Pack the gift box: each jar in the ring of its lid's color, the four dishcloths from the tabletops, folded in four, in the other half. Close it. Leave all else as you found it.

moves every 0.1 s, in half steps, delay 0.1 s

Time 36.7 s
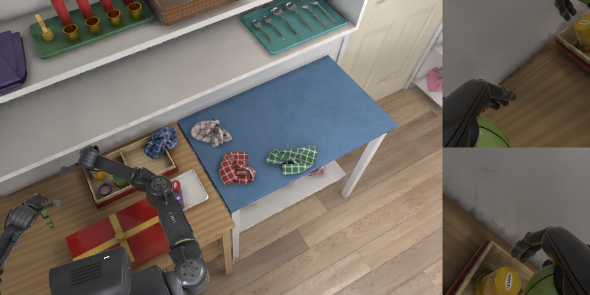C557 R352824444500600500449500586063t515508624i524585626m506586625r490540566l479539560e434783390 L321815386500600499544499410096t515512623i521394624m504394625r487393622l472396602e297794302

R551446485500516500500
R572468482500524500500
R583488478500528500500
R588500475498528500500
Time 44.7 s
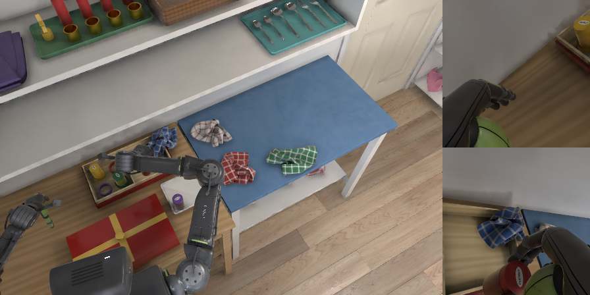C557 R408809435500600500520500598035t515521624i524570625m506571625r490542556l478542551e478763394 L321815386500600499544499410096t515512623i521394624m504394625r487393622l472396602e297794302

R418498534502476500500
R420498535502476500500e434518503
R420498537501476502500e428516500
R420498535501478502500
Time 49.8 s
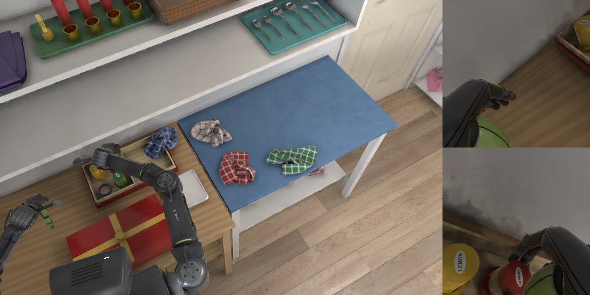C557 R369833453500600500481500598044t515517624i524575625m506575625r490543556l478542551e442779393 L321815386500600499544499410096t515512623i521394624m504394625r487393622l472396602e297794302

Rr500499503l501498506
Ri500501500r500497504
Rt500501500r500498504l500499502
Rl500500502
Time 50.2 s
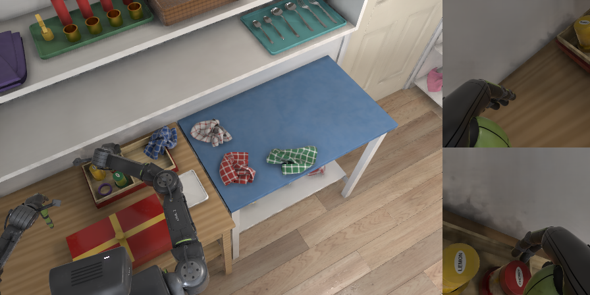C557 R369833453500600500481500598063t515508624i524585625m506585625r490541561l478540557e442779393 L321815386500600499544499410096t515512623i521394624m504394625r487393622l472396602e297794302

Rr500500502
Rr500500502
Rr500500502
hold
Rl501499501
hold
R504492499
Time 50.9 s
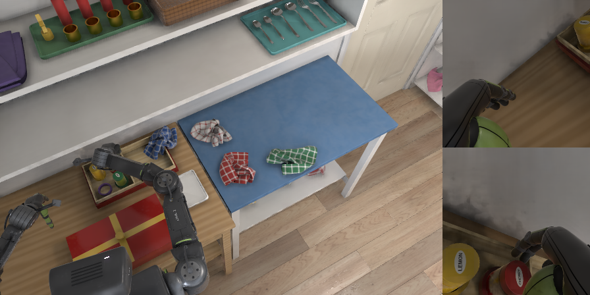C557 R369833453500600500481500598062t515509624i524585625m506585625r490540566l479539559e442779393 L321815386500600499544499410096t515512623i521394624m504394625r487393622l472396602e297794302

R504476499
R502454499
R503430497
R512422491
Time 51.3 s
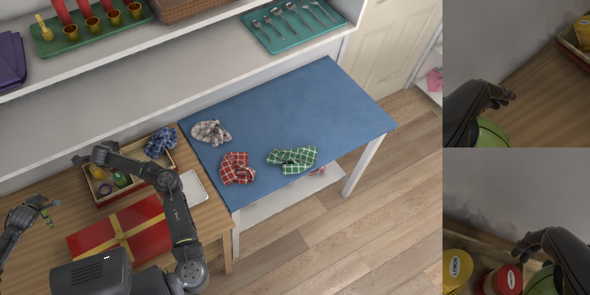C557 R369827453500600501481499598062t515509624i524585625m506585625r490540566l479539560e443777393 L321815386500600499544499410096t515512623i521394624m504394625r487393622l472396602e297794302

R536436476
R560458461
R576480454
R579494451
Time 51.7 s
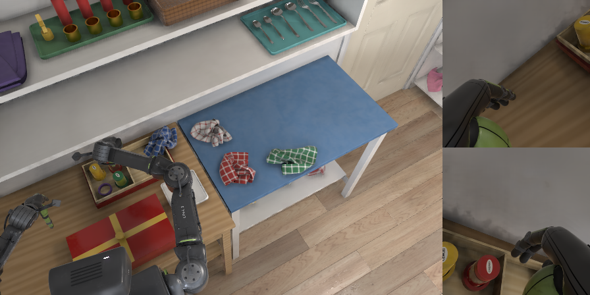C557 R377815447500600501481499598062t515509624i524585625m506585625r490540566l479539560e453769395 L321815386500600499544499410096t515512623i521394624m504394625r487393622l472396602e297794302

R580500447
R580500447
R580500449
R580500449
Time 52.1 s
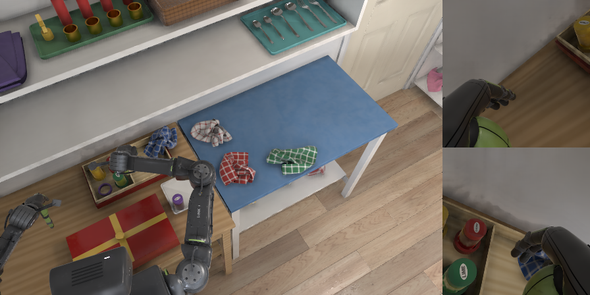C557 R394815436499600501481499598062t515509624i524585625m506585625r490540566l479539560e473768396 L321815386500600499544499410096t515512623i521394624m504394625r487393622l472396602e297794302

R580500447
R580500447
R580498447
R580498447
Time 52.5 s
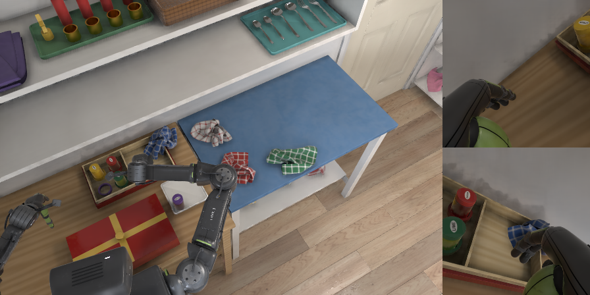C557 R411815425499600501481499598062t515509624i524585625m506585625r490540566l479539560e490769392 L321815386500600499544499410096t515512623i521394624m504394625r487393622l472396602e297794302

R578500448
R578500448
R578500448
R576500448
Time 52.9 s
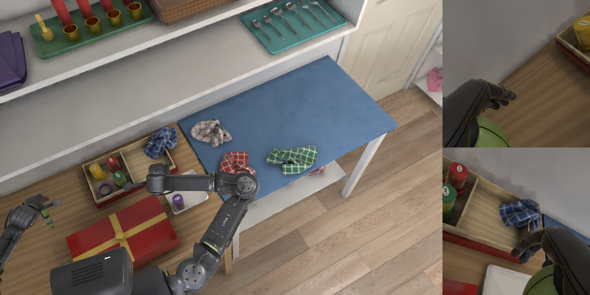C557 R428815414499600501482499598062t515509624i524585625m506585625r490540566l479539560e507770385 L321815386500600499544499410096t515512623i521394624m504394625r487393622l472396602e297794302

R571502451
R559510460
R537526474
R518534486
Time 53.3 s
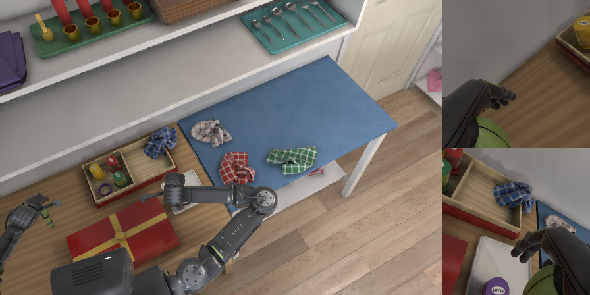C557 R442817405499600500482499598062t515509624i524585625m506585625r490540566l479539560e522773373 L321815386500600499544499410096t515512623i521394624m504394625r487393622l472396602e297794302

R505530495
R500520498
R500508498
hold
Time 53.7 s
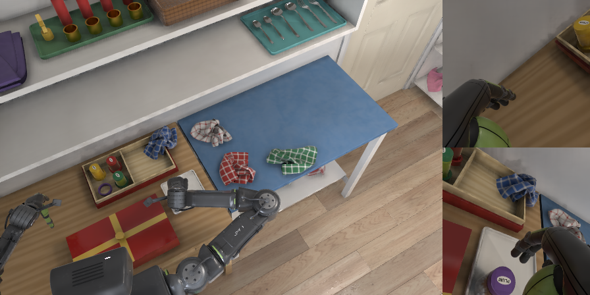C557 R443823404500600500481500598062t515509624i524585625m506585625r490540566l479539560e524776371 L321815386500600499544499410096t515512623i521394624m504394625r487393622l472396602e297794302

hold
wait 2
R499498498
R497498497
hold
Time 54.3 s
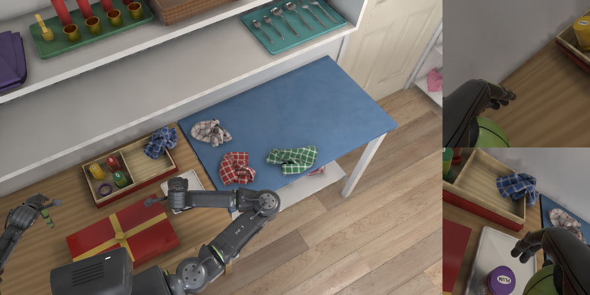C557 R443823404500600500481500598062t515509624i524585625m506585625r490540566l479539560e525776371 L321815386500600499544499410096t515512623i521394624m504394625r487393622l472396602e297794302

hold
R500512500
R500526502
R500534502
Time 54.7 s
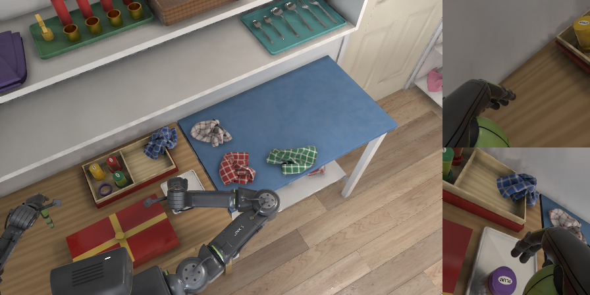C557 R443824404500600500481500598062t515509624i524585625m506585625r490540566l479539560e524776371 L321815386500600499544499410096t515512623i521394624m504394625r487393622l472396602e297794302

R500534500
R500528500
R500520500
hold
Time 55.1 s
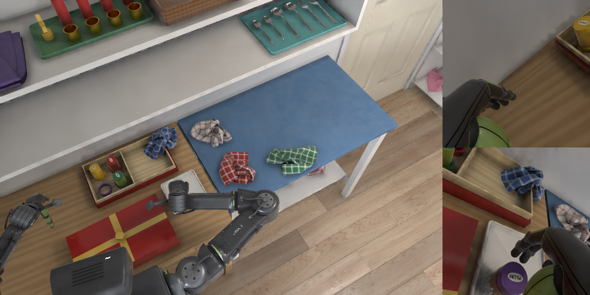C557 R443832405500600500481500598062t515509624i524585625m506585625r490540566l479539560e524778372 L321815386500600499544499410096t515512623i521394624m504394625r487393622l472396602e297794302

R499502498
R499498498
hold
Rt500505500i500495500m500495500
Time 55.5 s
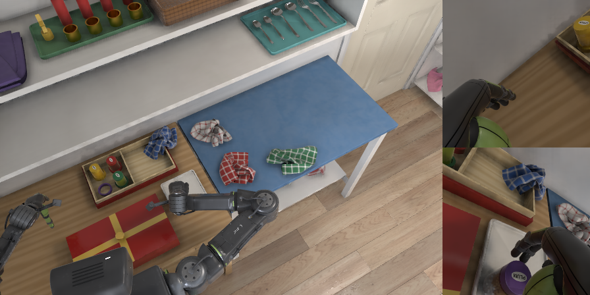C557 R443833405500600500481500598062t515509624i524585625m506585625r490540566l479539560e524779372 L321815386500600499544499410096t515512623i521394624m504394625r487393622l472396602e297794302

hold
Rt500505500i500495500m500495500
Rt500504500i500495500m500495500
Rt500504500i500495500m500495500
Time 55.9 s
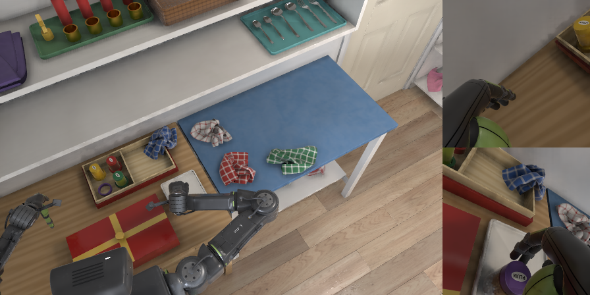C557 R443833405500600500481500598052t515513624i524580625m506580625r490540566l479539560e524779372 L321815386500600499544499410096t515512623i521394624m504394625r487393622l472396602e297794302

Rt500504500i500495500m500495500
Rt500504500i500495500m500495500
Rt500504500i500495500m500495500
Rt500504500i500495500m500495500
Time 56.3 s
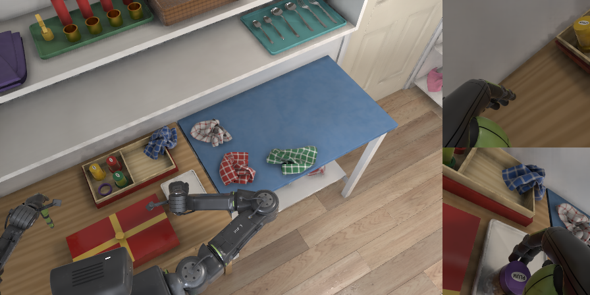C557 R443833405500600500481500598041t515518624i524574625m506574625r490540566l479539560e524779372 L321815386500600499544499410096t515512623i521394624m504394625r487393622l472396602e297794302

Rt500501500i500495500m500501500
Ri500499500m500499500
Rt500510499i499496499m500496499r500501499l500500499
Rt501518496i499492498m500491497r500500497l500500497
Rl501500497
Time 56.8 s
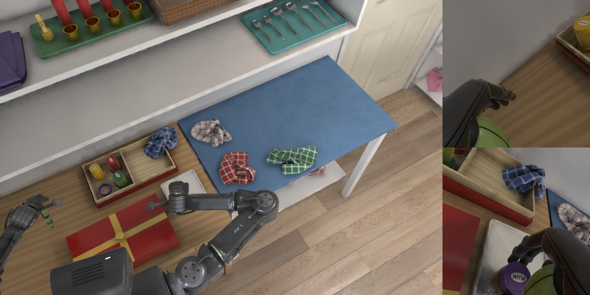C557 R443833405500600500481500598037t515519625i524571626m506572625r490540565l479539559e524779372 L321815386500600499544499410096t515512623i521394624m504394625r487393622l472396602e297794302

Rt501517496i499491498m500491497r500500497
Rr500500497l501501497
Rr500500497
Rt501517497i499491498r500500497
Rt501518496m499490498r500500497l500500498
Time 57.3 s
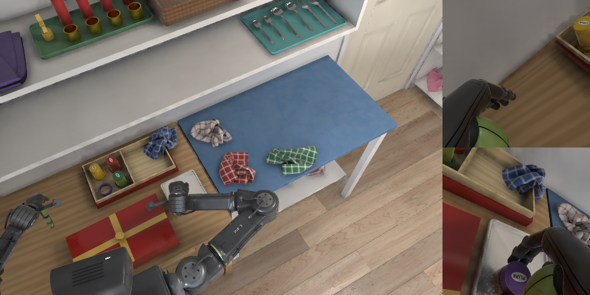C557 R443833405500600500481500598036t515520624i524570625m507572625r490540561l479540555e524779372 L321815386500600499544499410096t515512623i521394624m504394625r487393622l472396602e297794302

Rl500500498
Rt501519496i499490498r500501498l500500498
R500494498m500490497l500501498
R500482498t502520496r499501499
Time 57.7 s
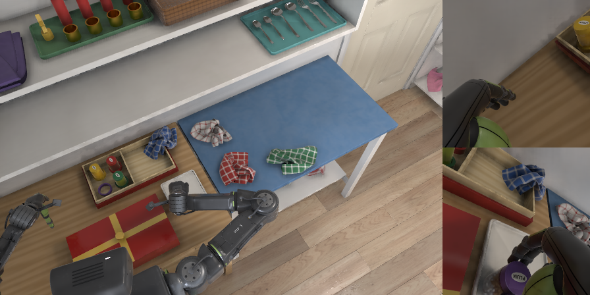C557 R443833405500600500481500598036t515520624i524570625m506572626r491540558l479540553e524779372 L321815386500600499544499410096t515512623i521394624m504394625r487393622l472396602e297794302

R500464498t502521495r499501499
R500442498l500501499e500480498
R500424498t502523494i498489497m500489496r500501499e496472499
R499412498t502524494m500488496r500501499
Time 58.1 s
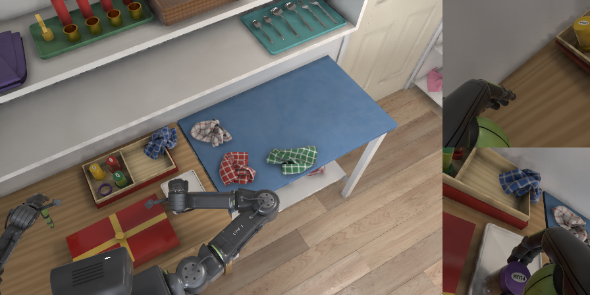C557 R443826405500600500481500598036t515520624i524570625m506572626r490541557l479541551e524777372 L321815386500600499544499410096t515512623i521394624m504394625r487393622l472396602e297794302

R492416498
R464436506r500502499
R437466514
R420484518
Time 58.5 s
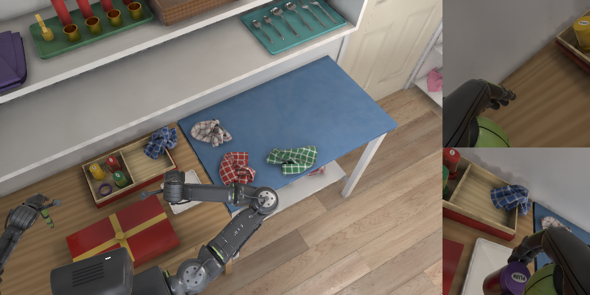C557 R440810406499600500481500598035t515520624i524570625m506571625r490542556l478541551e521771374 L321815386500600499544499410096t515512623i521394624m504394625r487393622l472396602e297794302

R416494517
R414496517
R416496517
R416496517
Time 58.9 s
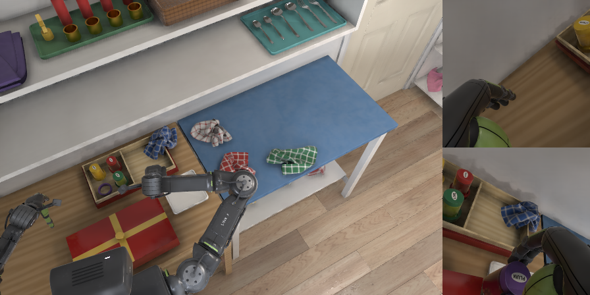C557 R422808410500600500481500598035t515520624i524570625m506571625r490543556l478541551e504767386 L321815386500600499544499410096t515512623i521394624m504394625r487393622l472396602e297794302

R416498517e415486530
R416498517e416486524
R416496517
R418496518
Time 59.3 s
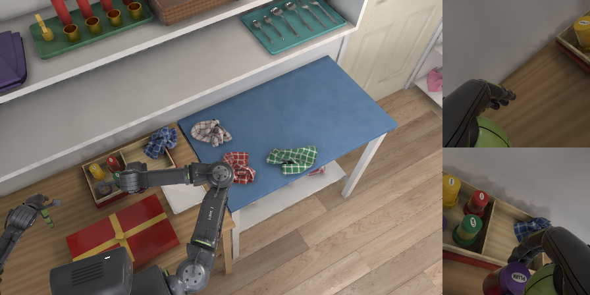C557 R404809415500600500481500598035t515520624i524570625m506571625r490543556l478541551e485764393 L321815386500600499544499410096t515512623i521394624m504394625r487393622l472396602e297794302

R415496519
R417496520
R416498517
R418498518
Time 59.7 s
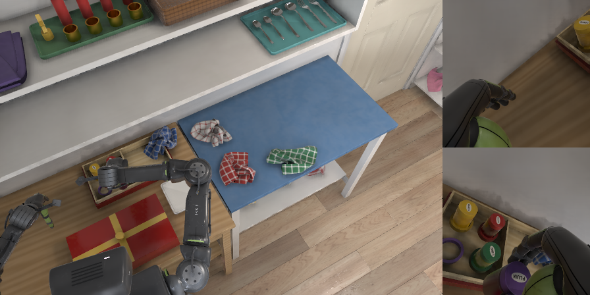C557 R388808419500600500481500598035t515520624i524570625m506571625r490543556l478541551e467763395 L321815386500600499544499410096t515512623i521394624m504394625r487393622l472396602e297794302

R420498518
R422508519
R431522515
R459542509500500502500
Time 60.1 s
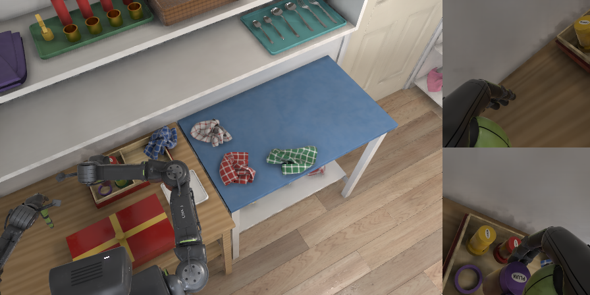C557 R367809423500600500481500598035t515520624i524570625m506571625r490543556l478541551e449764393 L321815386500600499544499410096t515512623i521394624m504394625r487393622l472396602e297794302

R485556503
R500558500
R504546499
R504532499
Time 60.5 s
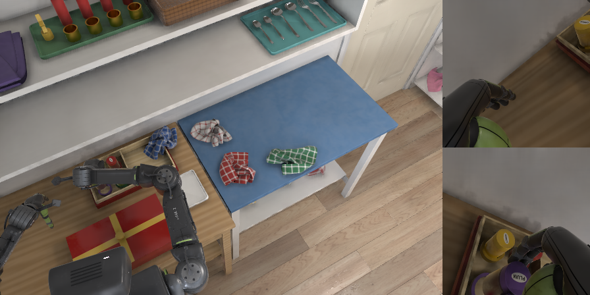C557 R361819425500600499481501598035t515520624i524570625m506571625r490543556l478541551e443770393 L321815386500600499544499410096t515512623i521394624m504394625r487393622l472396602e297794302

R502520499
R502510499
hold
hold
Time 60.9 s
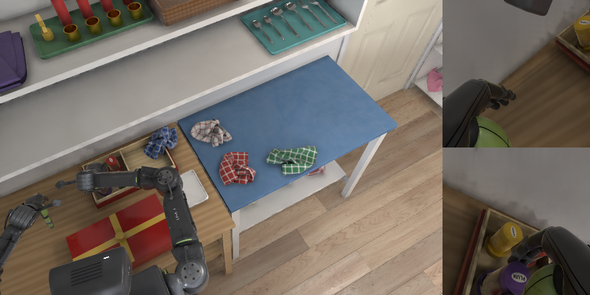C557 R361826425500600500481500598035t515520624i524570625m506571625r490543556l478541551e443773393 L321815386500600499544499410096t515512623i521394624m504394625r487393622l472396602e297794302

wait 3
R504496501
hold
R504496499
hold
